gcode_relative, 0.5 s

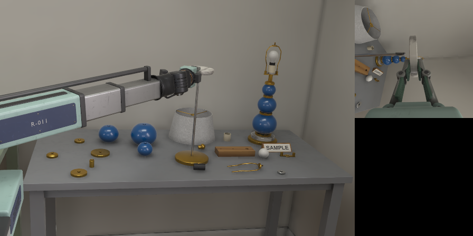R 619 -714 1109, 86 -51 0, 0 -1 100, 16. Base. Camera -982 -290 1412, 93 -21 -29, -20 -98 7

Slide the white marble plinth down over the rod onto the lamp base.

G91 G1 X2.3 Y0.0 Z-4.3 A-0.4 B-0.5 C0.0 S1.2
